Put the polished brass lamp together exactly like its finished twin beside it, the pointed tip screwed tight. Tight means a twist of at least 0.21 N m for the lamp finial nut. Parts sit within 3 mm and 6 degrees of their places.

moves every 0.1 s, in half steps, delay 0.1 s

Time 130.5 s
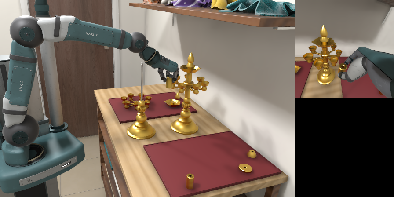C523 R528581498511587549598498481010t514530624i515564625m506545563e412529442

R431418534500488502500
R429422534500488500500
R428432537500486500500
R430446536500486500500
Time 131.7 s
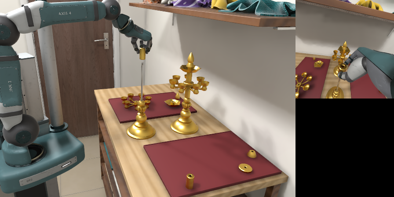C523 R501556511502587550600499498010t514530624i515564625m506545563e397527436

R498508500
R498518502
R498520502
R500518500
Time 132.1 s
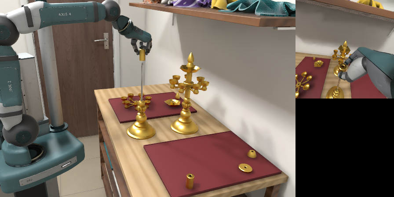C523 R500558511501587550600499498010t514530624i515564625m506545563e397527435

R500526498
R500542498
R500566500
R500584500
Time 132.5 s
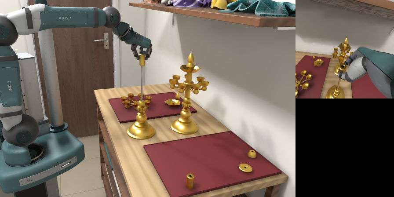C523 R501562511502587550600499498010t514530624i515564625m506545563e396527435

R500596500
R500600500
R498602500
R498598500t505517495
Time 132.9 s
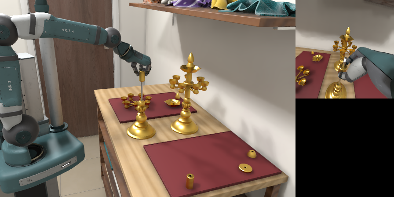C523 R501583512502587550600499498010t514530624i515565625m506545563e397527436

R500582500
R500564500
R500544500
R500526500t502513496i502487496
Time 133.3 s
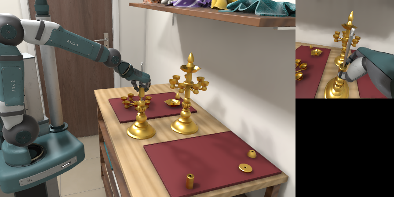C523 R500601511501587550600499498010t515530624i515565625m506545563e401527438

Rt501504499i501496499
R500502500t500499500i500501500
Rt500497500i500503500
Rt500495500i500504500
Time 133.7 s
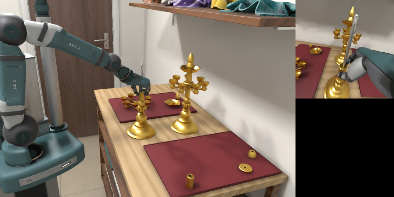C523 R500605511502587550600499498011t515529624i515566625m506545563e402528439

Rt500492500i500507500m500499505
Rt500494500i500505500m500498507
Rm500498507
Rm500500506
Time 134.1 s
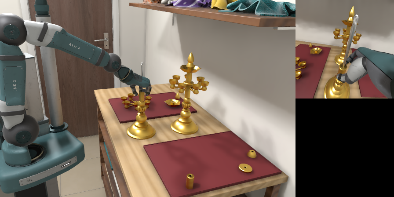C523 R500605512502587550600499498021t514522624i515573625m506543567e402528439

Rm500501505
hold
hold
R495500485500502500500
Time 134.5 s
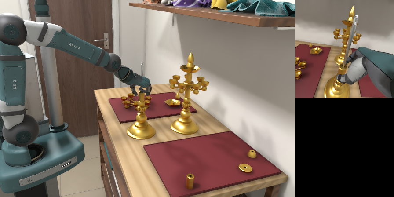C523 R501605511502587550600499498023t514521624i515573625m506543574e402528439

R490500467500504500500
R476504460500504498500
R462510465
R451516481500498500500
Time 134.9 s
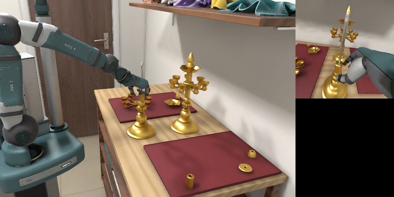C523 R498605506503587550600499496023t514521624i515573625m506544574e398527436

R445522501498492500500t501497500i500502500
R448526525498486500500
R454528548498482500500i500502500
R469532569498480502500
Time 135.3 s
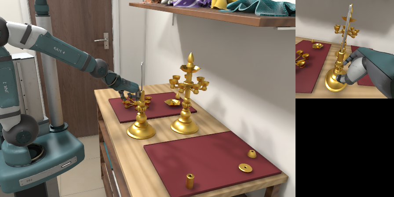C523 R487610506501587549600498502026t515519624i515575625m506544574e392528432

R482536587498480502500
R497536600498480500500
R509538606500482500500
R517538609500484500500
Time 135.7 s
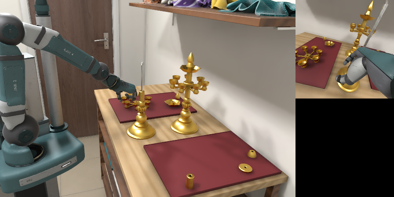C523 R483617522493588547599499516027t515518624i515576625m506544574e402528440

R522538610500486500500
R524538610500486498500
R525538607500488498500
R525538607500490500500
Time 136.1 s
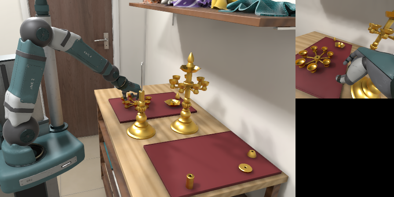C523 R487625545488588545596499527027t515518624i515576625m506544574e416532456

R525538607500490500500
R526536601500490498500
R524532593500492498500
R520524569502494498500
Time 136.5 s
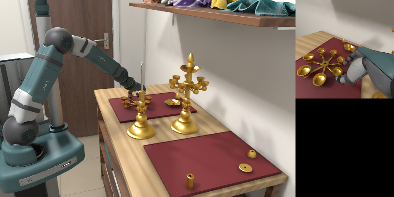C523 R493633567485589543594500534027t515518624i515576625m506544574e427542473

R513516546
R507508523502498500500
hold
R500500502
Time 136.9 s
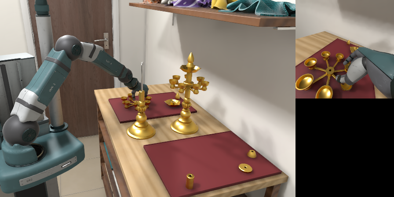C523 R496637578484589542593499537027t515518624i515576625m506544574e432549481

hold
R500500500500500500500
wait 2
R498506509
R491514518500498500500
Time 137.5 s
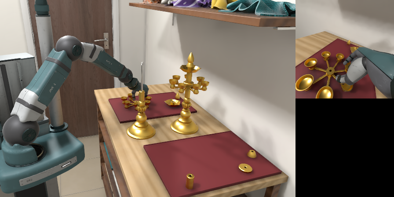C523 R496638578484589542593499537027t515518624i515576625m506544574e432549481

R485526529500494500500
R483532536500494500500
R486532533500494500500
R491528524
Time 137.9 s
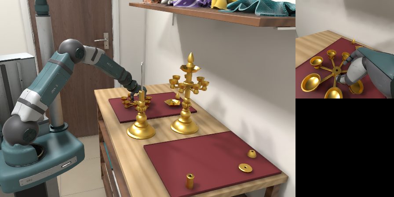C523 R493643584483589542592499540027t515518624i515576625m506544574e433553485

R493524514
R495518507t500506500i500494500
R496512503t500512500i500488500
Ri500488500
